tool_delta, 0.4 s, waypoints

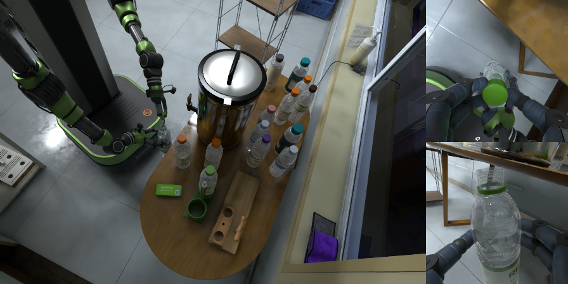R -153 1079 594, 96 24 15, 21 -28 -94, 50, tips 0 -34 145, 12 33 146, -12 34 147. L -146 943 636, 17 94 -31, 5 -32 -95, 21, tips 0 19 144, 12 -19 146, -12 -18 145. Base. Camera 1435, 8 88 47, 100 -9 0

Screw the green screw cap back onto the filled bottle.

R486511486493504491485t500517496i500486498m500486497 L472506539497487477486t500476489i500523491m500519493 B500500500
